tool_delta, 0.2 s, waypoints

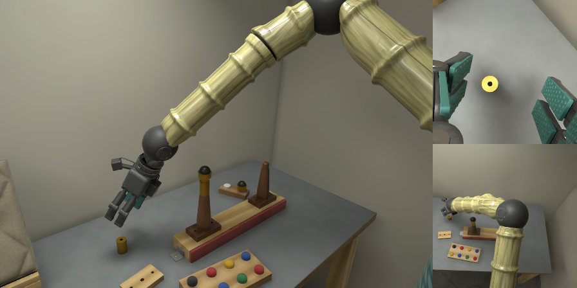R -235 454 656, -47 88 7, 24 5 97, 80. Camera 581, 1 36 93, 100 -3 0

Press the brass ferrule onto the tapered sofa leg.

R479488519501503484500
